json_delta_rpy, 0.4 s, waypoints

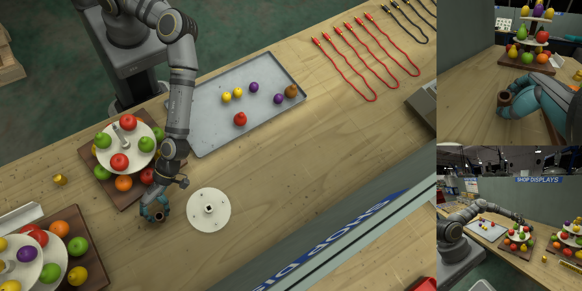R 657 -190 41, 61 -9 -79, -14 -99 0, 29, tips 13 18 105, 18 60 106, 4 60 106. Base. Camera 833 -153 909, -30 24 -92, 51 86 6

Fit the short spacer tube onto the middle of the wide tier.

{"arm": {"position": {"x": 0.3, "y": -0.2, "z": -0.6}, "grip": 0.10, "thumb": {"thumb_x": 0.4, "thumb_y": 8.4, "thumb_z": -1.4}, "index": {"index_x": 0.2, "index_y": -7.0, "index_z": -0.8}, "middle": {"middle_x": 0.0, "middle_y": -6.2, "middle_z": -0.3}}, "base": {"forward": 0.4, "left": 0.6, "turn_left": 0.0}}
